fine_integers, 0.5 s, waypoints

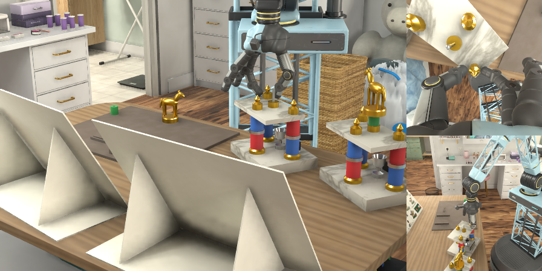R 630 -17 170, 0 0 -100, -40 -92 -1, 29, tips 0 -27 176, 30 108 169, 0 25 178, -30 107 170. Camera 2351 1 659, -94 -10 -34, -10 99 -2
63044,-1671,16986,-30711,6344,-60,2850,0,-2674,17563,3034,10811,16901,0,2506,17780,-3035,10687,17018

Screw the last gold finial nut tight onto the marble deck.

62984,-1652,17005,-30210,-8546,-19,1955,0,-2225,17567,3034,12493,15633,0,2004,17817,-3034,12429,15679
